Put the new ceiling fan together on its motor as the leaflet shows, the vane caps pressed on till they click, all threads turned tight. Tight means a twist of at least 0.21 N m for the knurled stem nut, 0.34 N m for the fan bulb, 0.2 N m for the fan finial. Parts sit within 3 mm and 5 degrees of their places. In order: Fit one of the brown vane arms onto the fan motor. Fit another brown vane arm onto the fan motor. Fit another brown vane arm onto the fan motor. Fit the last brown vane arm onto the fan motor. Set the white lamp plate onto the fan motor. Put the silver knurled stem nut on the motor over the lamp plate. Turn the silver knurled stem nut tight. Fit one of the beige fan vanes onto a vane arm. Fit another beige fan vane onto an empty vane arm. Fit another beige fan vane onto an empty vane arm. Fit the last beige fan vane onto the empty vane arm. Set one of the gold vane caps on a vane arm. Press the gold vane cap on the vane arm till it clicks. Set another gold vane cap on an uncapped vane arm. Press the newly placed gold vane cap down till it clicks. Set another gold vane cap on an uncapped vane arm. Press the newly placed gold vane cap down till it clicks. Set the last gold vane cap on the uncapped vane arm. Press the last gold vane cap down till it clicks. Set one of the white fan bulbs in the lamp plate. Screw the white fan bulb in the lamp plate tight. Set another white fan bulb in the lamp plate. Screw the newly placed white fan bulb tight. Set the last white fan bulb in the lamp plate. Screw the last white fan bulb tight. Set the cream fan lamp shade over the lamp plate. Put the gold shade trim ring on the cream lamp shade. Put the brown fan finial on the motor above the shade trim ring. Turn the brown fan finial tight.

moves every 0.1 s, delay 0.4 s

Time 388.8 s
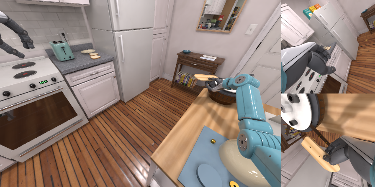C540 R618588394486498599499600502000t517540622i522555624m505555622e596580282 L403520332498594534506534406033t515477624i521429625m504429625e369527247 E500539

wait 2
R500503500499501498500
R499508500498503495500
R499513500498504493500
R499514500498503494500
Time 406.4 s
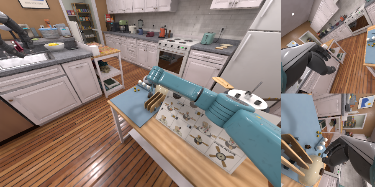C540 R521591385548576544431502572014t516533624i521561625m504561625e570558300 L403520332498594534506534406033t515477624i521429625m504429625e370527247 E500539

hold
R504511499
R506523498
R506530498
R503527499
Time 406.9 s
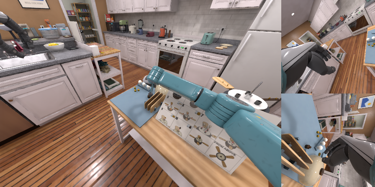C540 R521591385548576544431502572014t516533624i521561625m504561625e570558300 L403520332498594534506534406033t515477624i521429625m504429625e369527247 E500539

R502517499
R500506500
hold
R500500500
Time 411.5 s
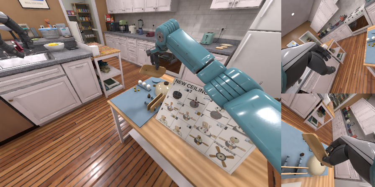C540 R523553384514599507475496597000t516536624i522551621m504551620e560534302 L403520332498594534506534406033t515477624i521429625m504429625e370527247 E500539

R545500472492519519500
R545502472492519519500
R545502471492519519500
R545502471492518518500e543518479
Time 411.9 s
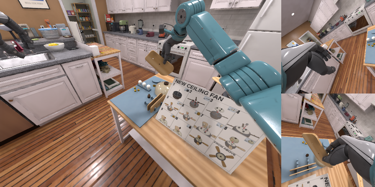C540 R536545376484599495506506600000t516536624i522551621m504551620e577537301 L403520332498594534506534406033t515477624i521429625m504429625e369527247 E500539

R545502472492518518500e548510472
R546503476492519519500e546506469
R548503481492519520500e537508471
R550503488492519520500
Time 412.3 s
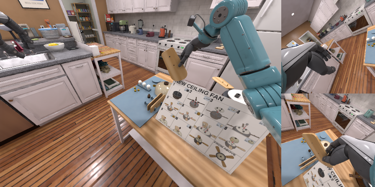C540 R554545364455589494529521593000t516536624i522551621m504551620e596547294 L403520332498594534506534406033t515477624i521429625m504429625e369527247 E500539

R551502495492519519500
R551502499492518519500
R551503500492518519500
R551503501492519519500
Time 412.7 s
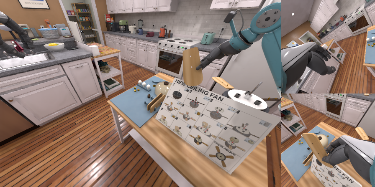C540 R574546355431572500545542579000t516536624i522551621m504551620e613550282 L403520332498594534506534406033t515477624i521429625m504429625e369527247 E500539

R550504501492519519500
R548507501493520519500
R544512500492520519500
R533524499492521520500
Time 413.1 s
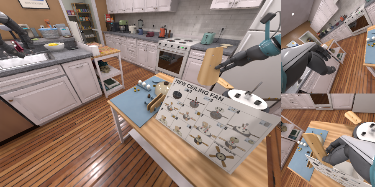C540 R592545355416554512549562562000t516536624i522551621m504551620e617551277 L403520332498594534506534406033t515477624i521429625m504429625e369527247 E500539

R520536499492521520500
R509545498492520520500
R502550497492519519500
R499552497492519519500
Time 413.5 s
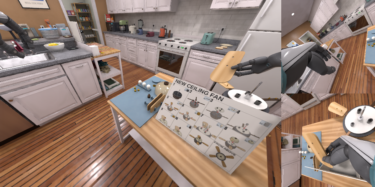C540 R613548356411531533542581540000t516536624i522551621m504551620e621551272 L403520332498594534506534406033t515477624i521429625m504429625e369527247 E500539

R498551497493519519500
R497550497493518518500
R498546498493516516500
R498537499495510511500
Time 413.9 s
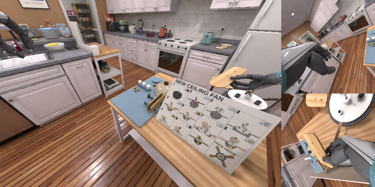C540 R618568356420509559522596516000t516536624i522551621m504551620e624569260 L403520332498594534506534406033t515477624i521429625m504429625e369527247 E500539

R499526499498505505500
R500514499
R500505500
hold
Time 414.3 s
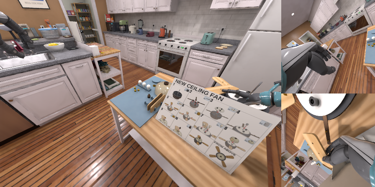C540 R618587356436497577500600504000t516536624i522551621m504551620e621580252 L403520332498594534506534406033t515477624i521429625m504429625e369527247 E500539

hold
hold
R499504500504500502500
R499509501509501503500
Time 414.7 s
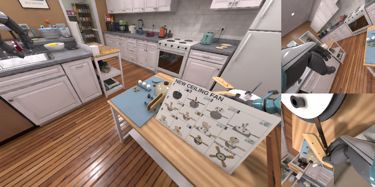C540 R618592356438496579498600503000t516536624i522551621m504551620e620582251 L403520332498594534506534406033t515477624i521429625m504429625e369527247 E500539

R499514502514501504500
R500516501515501504500
R500517500510501503500
R500515500504501501500
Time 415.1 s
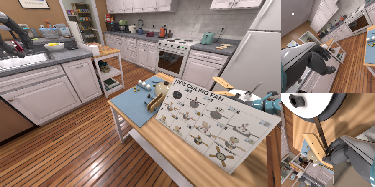C540 R618594356439490578495599509000t516536624i522551621m504551620e619585250 L403520332498594534506534406033t515477624i521429625m504429625e370527247 E500539

R499509501
R499504500
hold
hold
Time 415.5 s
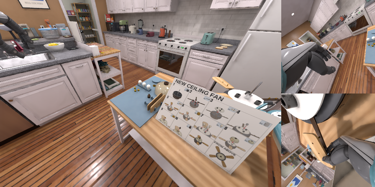C540 R618600356440476577491597524000t516536624i522551621m504551620e614591249 L403520332498594534506534406033t515477624i521429625m504429625e369527247 E500539

hold
R501501500
R501503500
R501504500501500500500
R500505500
R500505500
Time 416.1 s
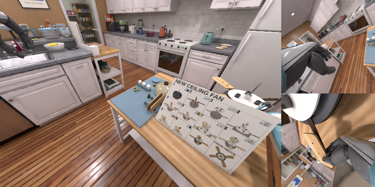C540 R618601356440476577491597523000t516536624i522551621m504551620e613592249 L403520332498594534506534406033t515477624i521429625m504429625e369527247 E500539

R500505500
R500505500
R500505500
R500505500
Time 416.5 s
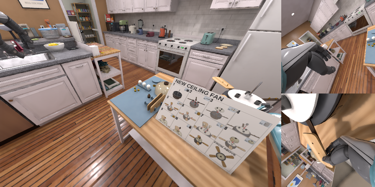C540 R618603356440476577491597524000t516536624i522551621m504551620e613592249 L403520332498594534506534406033t515477624i521429625m504429625e369527247 E500539

R500505500
R500504500
hold
hold
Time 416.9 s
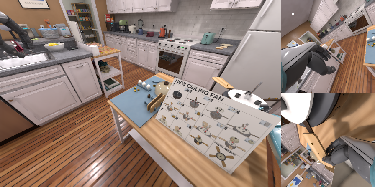C540 R618605356440476577492597524000t516536624i522551621m504551620e612593249 L403520332498594534506534406033t515477624i521429625m504429625e369527247 E500539

hold
hold
hold
hold
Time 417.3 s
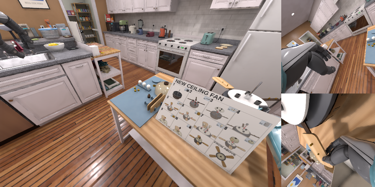C540 R618606356440476577492597524000t516536624i522551621m504551620e612593249 L403520332498594534506534406033t515477624i521429625m504429625e370527247 E500539

hold
R499501501
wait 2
R500501500
hold
Rt501508498i500496499m500498499
Rt500503499i500499499m500499499
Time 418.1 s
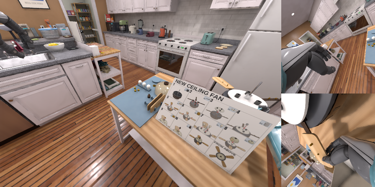C540 R618606356440476577492597524000t516536624i522551621m504551620e612593250 L403520332498594534506534406033t515477624i521429625m504429625e370527247 E500539

Rt500499500i500501500m500501500
R500500500t500499500i500502500
R501500499t500499499i500502500m500502500
R506501492
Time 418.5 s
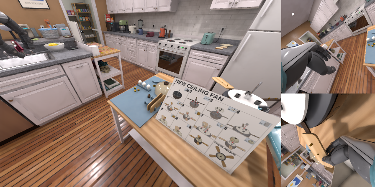C540 R618607356440476577492597524001t516535624i522551621m504551620e612593250 L403520332498594534506534406033t515477624i521429625m504429625e370527247 E500539

R512501485i500499500
R514497481499497496500i500498500
R513491482499493491500i500497500
R509483487499489487500t500498500i500502501m500503502
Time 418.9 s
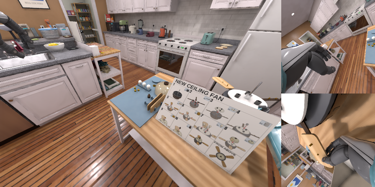C540 R618607356440476577491597524004t515533624i522553621m504552620e612593249 L403520332498594534506534406033t515477624i521429625m504429625e370527247 E500539

R504479493498487485500t500499501i500506503m500506504
R502476496498486484500i499508503m500507504
R501476497498486483500i499507503m500505503
R501476497498486483500m500503501
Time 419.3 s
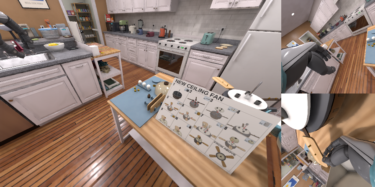C540 R623606349436480574496597523004t516533624i522551621m504553620e615591245 L403520332498594534506534406033t515477624i521429625m504429625e369527247 E500539

R501477497498486483500i500503501m500502501
R500476497498486484500
R500476497498487484500
R500476497499487484500
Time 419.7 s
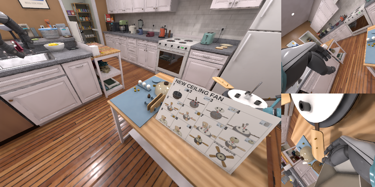C540 R624597346420499560515596522012t515532624i521559624m504559624e622581248 L403520332498594534506534406033t515477624i521429625m504429625e369527247 E500539

R500476497499486483500
R499476498498486483500
R499476498498486484500
R498476497498486484500
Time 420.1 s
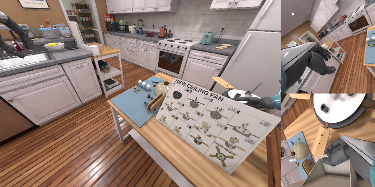C540 R624586344412524540536590524014t516532625i521561625m504561625e626569254 L403520332498594534506534406033t515477624i521429625m504429625e369527247 E500539

R498476497498487484500
R498477497498487484500
R498477498499486484500e498480511
R498477498499486483500e500476509
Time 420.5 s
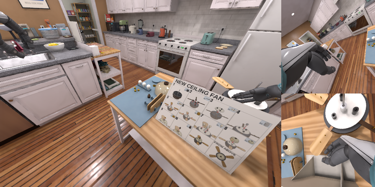C540 R623577342414546521551580532014t516532625i521561625m504561625e626560261 L403520332498594534506534406033t515477624i521429625m504429625e369527247 E500539

R500479498498486483500e499475508
R503482501498486483500
R506485503498485482500
R509489506498485482500
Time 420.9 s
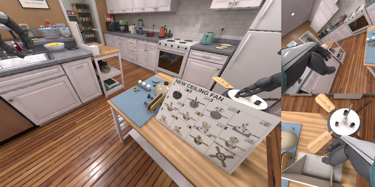C540 R623568340425566504562567541014t516532625i521561625m504561625e625551266 L403520332498594534506534406033t515477624i521429625m504429625e369527247 E500539

R512493507498486483500
R514496509498486483500
R516498510498486483500
R516499511498486483500
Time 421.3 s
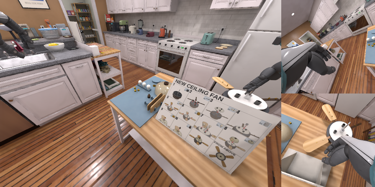C540 R626561340446584488567551554014t516532625i521561625m504561625e622544271 L403520332498594534506534406033t515477624i521429625m504429625e369527247 E500539

R515500512499486483500
R515500513499486483500
R514500514499487483500
R513501515498487483500
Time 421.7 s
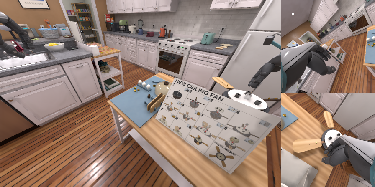C540 R633560343472593476565536566014t516532625i521561625m504561625e619539276 L403520332498594534506534406033t515477624i521429625m504429625e369527247 E500539

R512501516498486483500
R512500516499486484500
R512501515499487484500
R512501515498487483500
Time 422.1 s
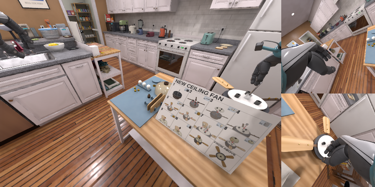C540 R640560349501596472558522578014t516532625i521561625m504561625e616538279 L403520332498594534506534406033t515477624i521429625m504429625e369527247 E500539

R511501516498486483500
R512502516499486484500
R512502515499487484500
R510501512499489486500
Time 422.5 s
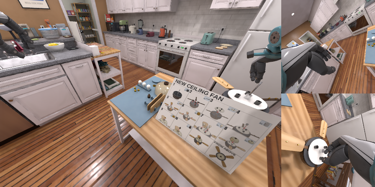C540 R646560355526592472547513587014t516532625i521561625m504561625e614538280 L403520332498594534506534406033t515477624i521429625m504429625e369527247 E500539

R508501510499491489500
R505501505499495494500
hold
R500500500
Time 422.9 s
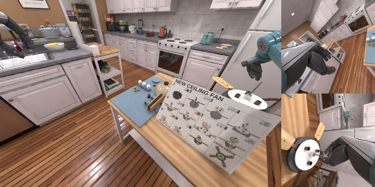C540 R652560363556580479529505596014t516532625i521562625m504561625e614540281 L403520332498594534506534406033t515477624i521429625m504429625e369527247 E500539

hold
hold
B497498505
B493495514
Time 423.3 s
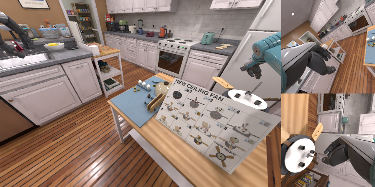C540 R654560365563576482523504597014t516532625i521561625m504561625e614541281 L403520332498594534506534406033t515477624i521429625m504429625e369527247 E500539

B488492523
B483489532
B478485541
B475482550
B471479557
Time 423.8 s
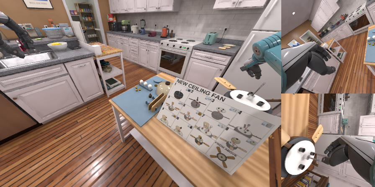C540 R654560364563576482523504597014t516532625i521561625m504561625e614541281 L403520332498594534506534406033t515477624i521429625m504429625e370527247 E500539

B468476563
B465474568
B463473572
B462472576
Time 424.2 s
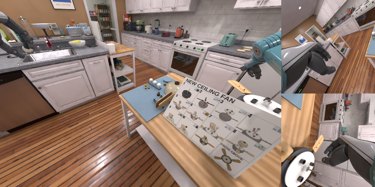C540 R654560365563576482524504597014t516532625i521561625m504561625e615541280 L403520332498594534506534406033t515477624i521429625m504429625e369527252 E500539

B461470578
B460470579
B461470579
B461471577
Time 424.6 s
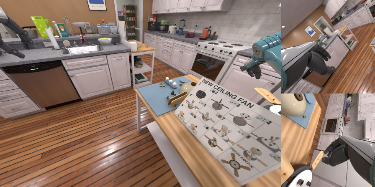C540 R654560364563576482524504597014t516532625i521561625m504561625e615541280 L403520332498594534506534406033t515477624i521429625m504429625e369527253 E500539

B462472575
B464473571
B467475566
B470477560
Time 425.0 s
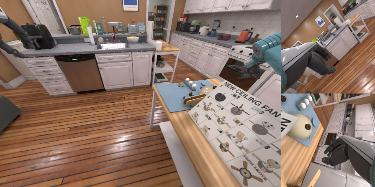C540 R654560365563576482524504597014t516532625i521561625m504561625e614541281 L403520332498594534506534406033t515477624i521429625m504429625e370527247 E500539

B473480554
B476483547
B480487538
B485490529
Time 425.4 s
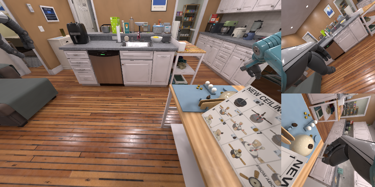C540 R654560365563576482524504597014t516532625i521561625m504561625e614541281 L403520332498594534506534406033t515477624i521429625m504429625e369527247 E500539

B490493520
B495496510
hold
hold
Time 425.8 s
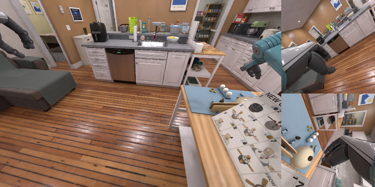C540 R654560365563576482524504597014t516532625i521561625m504561625e614541281 L403520332498594534506534406033t515477624i521429625m504429625e369527247 E500539

hold
hold
hold
R500508500
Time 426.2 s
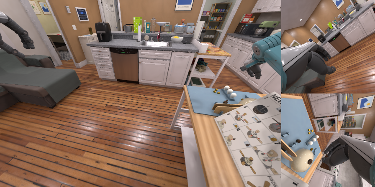C540 R654560364563576482523504597014t516532625i521561625m504561625e614541281 L403520332498594534506534406033t515477624i521429625m504429625e369527247 E500539

R500519500
R500534499
R500545499
R500554498
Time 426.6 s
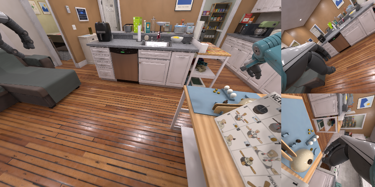C540 R654561365563576482523504597014t516532625i521561625m504561625e614542281 L403520332498594534506534406033t515477624i521429625m504429625e370527247 E500539

R500558498501500500500
R499557498
R499551498
R500538499
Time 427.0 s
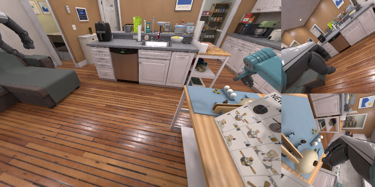C540 R654579364563576482524504597014t516532625i521561625m504561625e616550278 L403520332498594534506534406033t515477624i521429625m504429625e369527247 E500539

R500525500
R500512500
hold
R500500500
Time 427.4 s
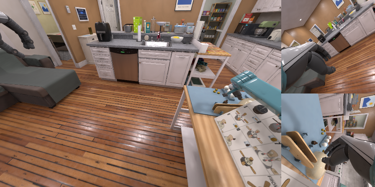C540 R654599363563576482524503597014t516532625i521561625m504561625e616557276 L403520332498594534506534406033t515477624i521429625m504429625e369527247 E500539

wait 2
R500506501
R499514501e498500503
R499521501e496504503
R500523501500500501500
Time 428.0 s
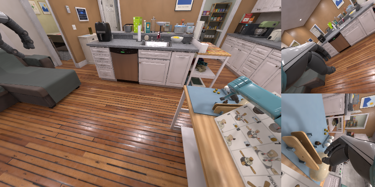C540 R654604363563576482524503597014t516532625i521561625m504561625e615560276 L403520332498594534506534406033t515477624i521429625m504429625e369527247 E500539

R499523501
R500517500
R500510500
hold
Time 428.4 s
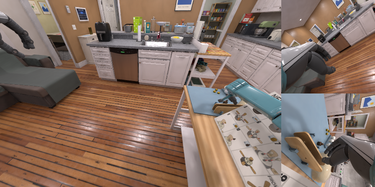C540 R654609364563576482524503597014t516532625i521561625m504561625e614561277 L403520332498594534506534406033t515477624i521429625m504429625e370527247 E500539

hold
hold
hold
Ri500491497m501491496
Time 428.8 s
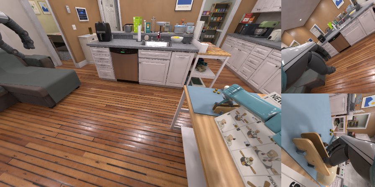C540 R654616364562576482523504597014t515533624i521561625m504561625e612564278 L403520332498594534506534406033t515477624i521429625m504429625e369527247 E500539

Rt501511498
Rt502515496i500491497m501491496
Rt502514496i499491496m500492495
Ri499491496m500492495
hold
Ri500493497
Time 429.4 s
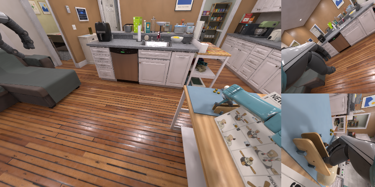C540 R654616364562576482524504597003t516537624i521554623m505554622e612564278 L403520332498594534506534406033t515477624i521429625m504429625e369527247 E500539

hold
Rt501512496m500494497
hold
hold
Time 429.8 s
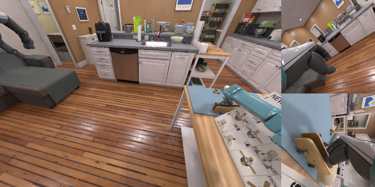C540 R654616364562576482523504597000t516537624i521552622m504552620e612564278 L403520332498594534506534406033t515477624i521429625m504429625e369527247 E500539

R500489500
R500476500
R500458500
R497446501
R484448503500499503500
R469457505500498507500
R454469508501498511500
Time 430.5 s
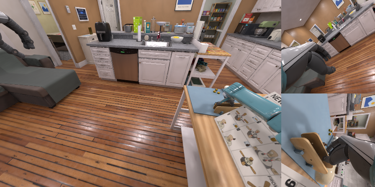C540 R654610364562576482523504597000t516537624i522552622m503552621e615560277 L403520332498594534506534406033t515477624i521429625m504429625e369527247 E500539

R444478510501497514500e493491510
R440484510501497514500e491492512
R439484509500497514500
R439484505499497515500
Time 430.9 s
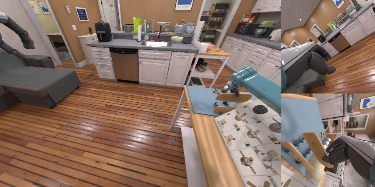C540 R645589365557580484521504598000t516537624i522552622m504551620e615554278 L403520332498594534506534406033t515477624i521429625m504429625e369527247 E500539

R439483502499498515500
R440483498498498515500
R440483495497499515500
R440483493495499515500
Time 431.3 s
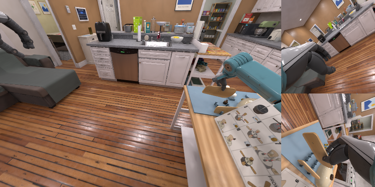C540 R618582369540591487515508599000t516537624i522552622m504551620e611551283 L403520332498594534506534406033t515477624i521429625m504429625e370527247 E500539

R441483491494500515500e482493512
R442483487493500514500
R443483484492500514500
R444482482491501514500
